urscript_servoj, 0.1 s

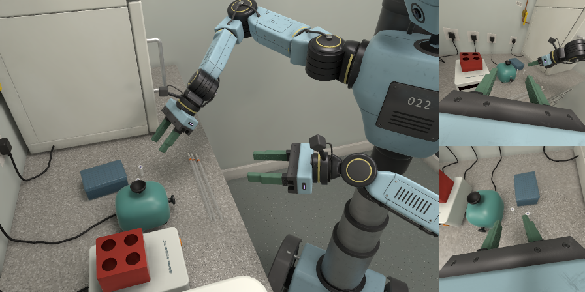R joints 80 118 -100 126 -139 42 -117, 307 -599 146, 61 -36 -70, -50 -87 1, 45. L joints 65 1 -80 100 -153 30 -141, 370 -274 253, 24 -95 -18, -97 -25 -1, 61. Torso joints 384. Camera 891 -82 770, -67 -37 -64, -48 88 0
servoj([1.3997, 2.0569, -1.7500, 2.1941, -2.4324, 0.7331, -2.0474]) # right
rq_move(151) # right
servoj([1.1288, 0.0260, -1.4021, 1.7538, -2.6741, 0.5151, -2.4683]) # left
rq_move(114) # left
set_torso([0.384])

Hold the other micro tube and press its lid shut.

halt
